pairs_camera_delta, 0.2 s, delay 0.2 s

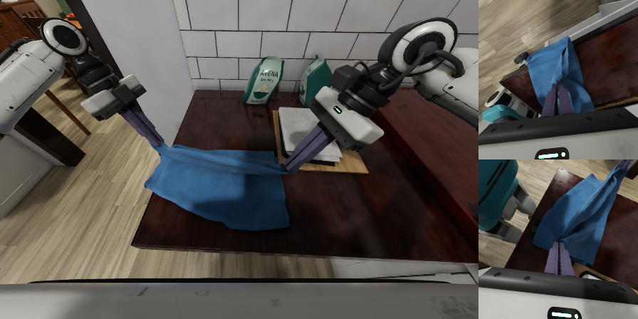R 128 12 386, -43 63 65, -24 -77 60, 3. L -247 -56 479, 36 68 64, 35 -74 58, 5. Base. Head 0 52. Camera 1321, 0 -62 -78

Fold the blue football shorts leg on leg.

R: position x=-4 y=+63 z=+3 rotation rx=+0.3 ry=-4.7 rz=-9.9 grip=-1 | L: position x=-5 y=+45 z=+3 rotation rx=+1.6 ry=+7.8 rz=+13.7 grip=-5 | base forward=+0 left=+0 turn_left=+0.0 | head pan=+0.1 tilt=+0.0
